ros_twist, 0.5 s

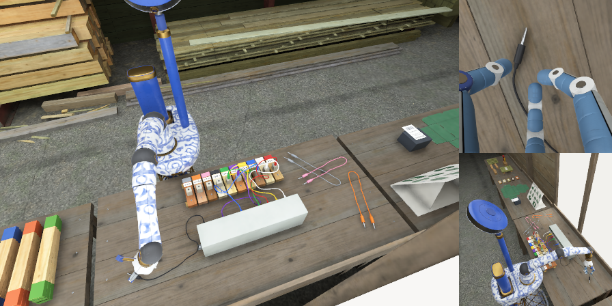R 644 -176 75, -18 -39 -91, -69 71 -16, 25, tips 0 -39 147, 10 6 146, -10 5 146. Base. Camera 1000 113 1092, -61 18 -77, 31 95 -3

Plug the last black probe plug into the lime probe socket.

twist: {linear: {x: 0.016, y: -0.034, z: -0.048}, angular: {x: -0.09, y: 0.20, z: 0.24}}
gripper: {position: 0.026}
thumb: {thumb_x: 0.000, thumb_y: 0.000, thumb_z: 0.000}
index: {index_x: 0.000, index_y: 0.000, index_z: 0.000}
middle: {middle_x: 0.000, middle_y: 0.000, middle_z: 0.000}
cmd_vel: {linear: {x: 0.000, y: 0.000}, angular: {z: 0.000}}
